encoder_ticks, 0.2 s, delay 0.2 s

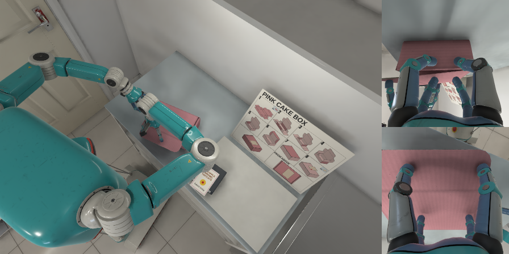R joints 68 37 -71 108 73 -89 31, 399 -105 950, 3 0 -100, 63 78 2, 126, tips 0 -73 123, 73 0 123, 0 72 124, -73 0 123. L joints 64 37 -72 93 -97 45 114, 467 4 938, 10 -62 -78, 65 63 -42, 44, tips 0 29 123, 29 0 123, 0 -29 123, -29 0 123. Torso joints 523. Base. Camera 115 -464 1886, 36 22 -91, 53 -85 0
2823,2470,1243,3274,2883,1033,2403,126,0,-73,123,73,0,123,0,72,124,-73,0,123,2773,2465,1223,3112,941,2561,3345,44,0,29,123,29,0,123,0,-29,123,-29,0,123,523,0,0,2048

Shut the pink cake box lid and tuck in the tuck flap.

2816,2470,1238,3273,2873,1040,2402,126,0,-73,122,73,0,123,0,72,124,-73,0,123,2743,2433,1228,3035,991,2543,3256,45,0,30,123,29,0,123,0,-29,124,-28,0,123,522,0,0,2048
